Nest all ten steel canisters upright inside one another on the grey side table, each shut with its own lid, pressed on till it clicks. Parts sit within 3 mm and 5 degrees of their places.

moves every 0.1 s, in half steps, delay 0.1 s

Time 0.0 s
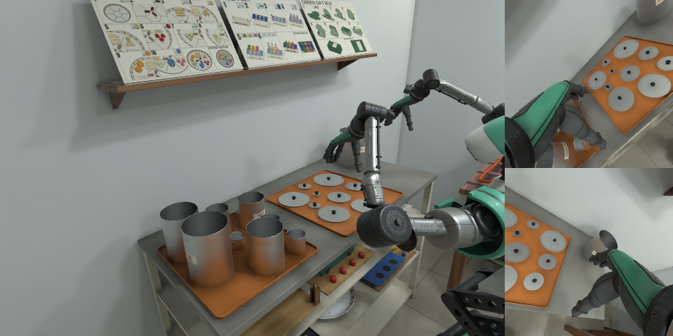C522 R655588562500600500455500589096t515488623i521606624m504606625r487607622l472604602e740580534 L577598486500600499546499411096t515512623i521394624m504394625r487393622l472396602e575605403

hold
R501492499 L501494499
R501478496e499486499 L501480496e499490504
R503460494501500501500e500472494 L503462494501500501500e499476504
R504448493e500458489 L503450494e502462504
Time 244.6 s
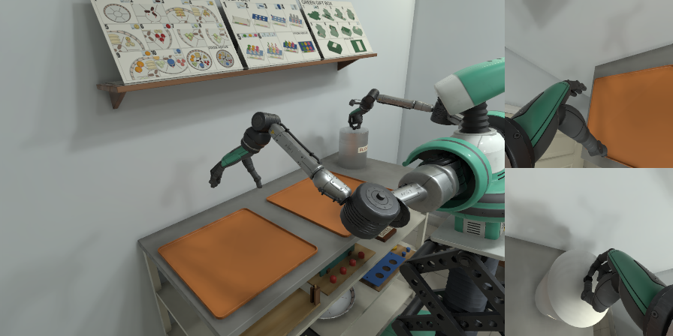C522 R639614652499600501472498596003t517534606i518559608m507545563r490543556l478542551e709579573 L486594452500600500595500469096t515521618i521386619m504385620r488385617l472388597e560585389

R500534500
hold
hold
R500516500
R499502501
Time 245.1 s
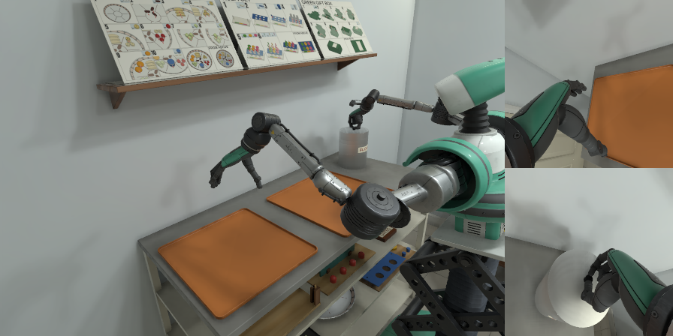C522 R639615652498600502472498596003t517534605i518559607m507545563r490543556l478542551e709580573 L486594452500600500595500469096t515521618i521386619m504385620r488385617l472388597e560585389

R499498501
R500496500
hold
hold
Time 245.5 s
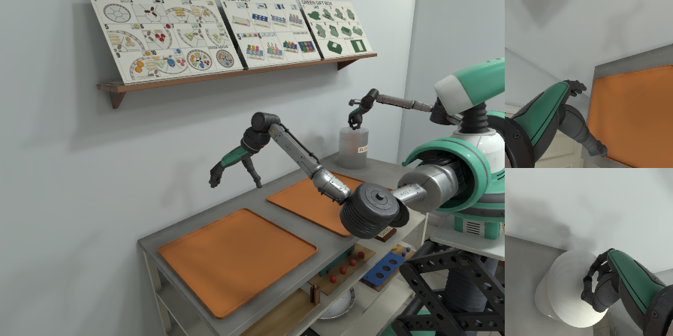C522 R638614653499600501472499596003t517533606i518558609m507545563r490543556l478542551e708579573 L486594452500600500595500469096t515521618i521386619m504385620r488385617l472388597e560585389

R499496499
R499494499
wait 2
R501498499t501510495i502490494
R501500499t500500499i500499500
Rt500499500i500501500
R500502500t500498500i500502500
Rt500497500i500502499
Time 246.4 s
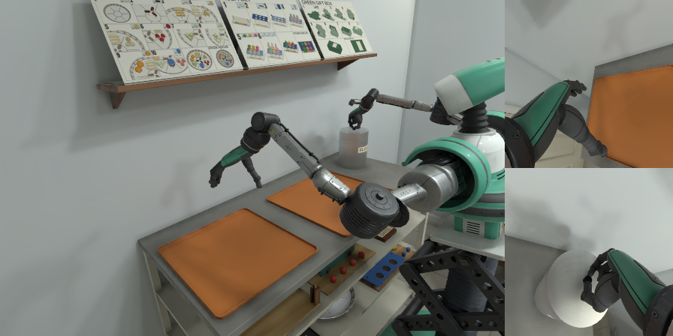C522 R638614653499600501472499596005t517532607i518560609m507545563r490543556l478542551e709579573 L486594452500600500595500469096t515521618i521386619m504385620r488385617l472388597e560585389

R501498499t500496501i500503499
R501476496t500492500i499509499m500499504r500500503l500500502
R504452490t500495500i499507499m500498507r500499504l500499503
R514438470t500498499m500499509r500498507l501498506
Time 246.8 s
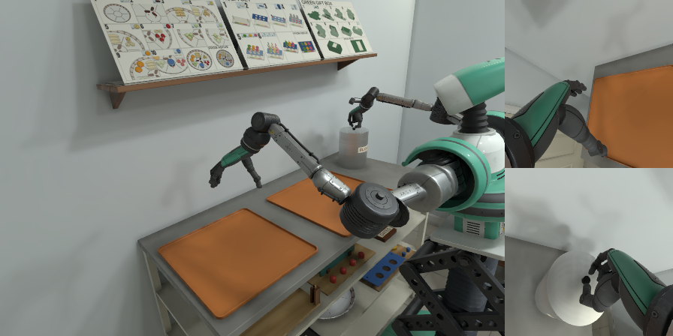C522 R639611652499600501472499596014t517526607i518566608m507544565r490543557l478541552e708579572 L486594453500600500595500469096t515521618i521386619m504385620r488385617l472388597e560585389

R525438447e552474491
R531448431m500501505r499500504l500500503
R537460422r500500502l500500502
R536470419r500500502l500500502
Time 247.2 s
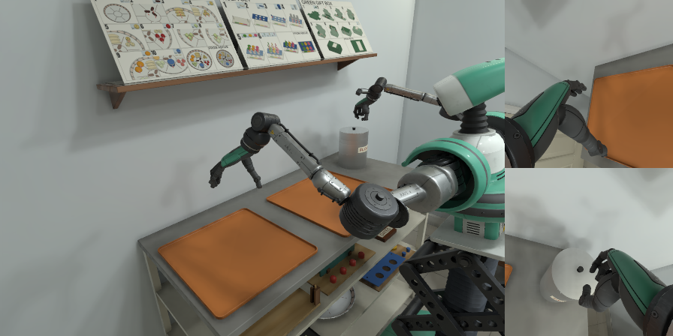C522 R644599640499600501472499596015t517526606i517568608m507543573r490541563l479540557e718574571 L486594452500600500595500469096t515521618i521386619m504385620r488385617l472388597e560585389

R535478421499500499500
R529492434r500500502
R522504452r500499501
R512506475
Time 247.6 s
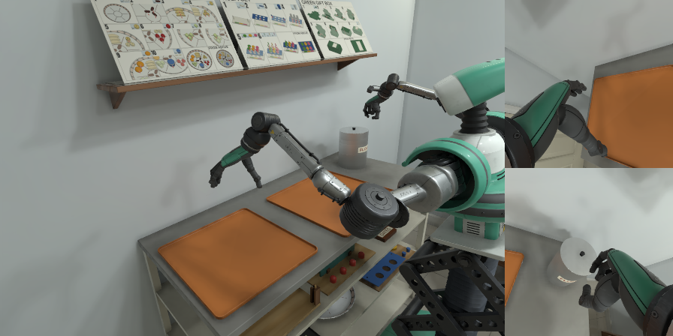C522 R651596625499600502472498596015t517526606i517568608m507544574r490541566l479540559e731575568 L486594452500600500595500469096t515521618i521386619m504385620r488385617l472388597e560585389

R504504493
hold
hold
hold
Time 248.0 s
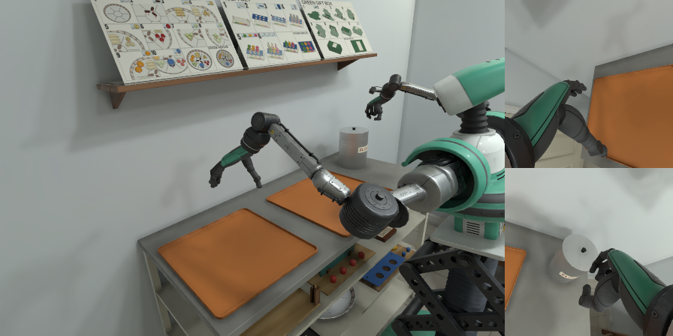C522 R651596623499600501472499596015t517526606i517568608m507544574r490540566l479540559e733576567 L486594453500600500595500469096t515521618i521386619m504385620r488385617l472388597e560585389

hold
hold
hold
hold
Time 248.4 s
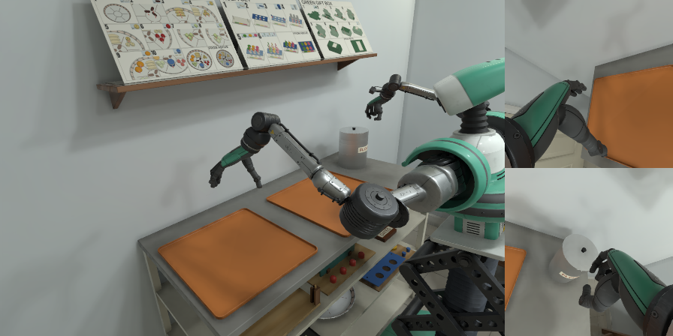C522 R652596623499600501472499596015t517526606i517568608m507544574r490540566l479540559e733575567 L486594452500600500595500469096t515521618i521386619m504385620r488385617l472388597e560585389

hold
hold
hold
hold
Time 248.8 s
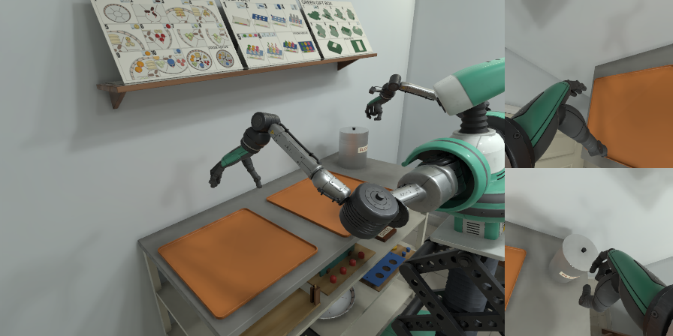C522 R651596623499600501472499596015t517526606i517568608m507544574r490540566l479540559e733575567 L486594452500600500595500469096t515521618i521386619m504385620r488385617l472388597e560585389

done
